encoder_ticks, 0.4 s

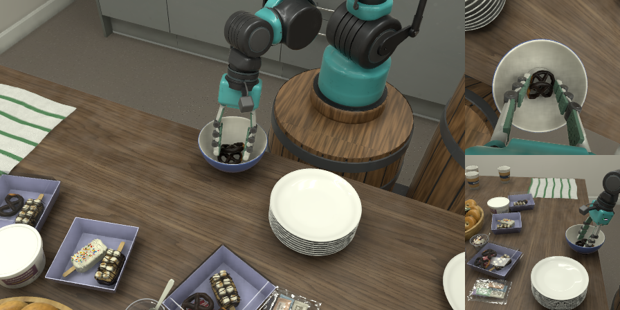R joints -57 3 149 10 76 -52, 389 309 40, 0 30 -95, 95 29 9, 51. Camera 103 937 759, 28 -62 -73, -91 -41 0
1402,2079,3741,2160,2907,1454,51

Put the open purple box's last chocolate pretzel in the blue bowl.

1403,2079,3741,2161,2908,1454,59
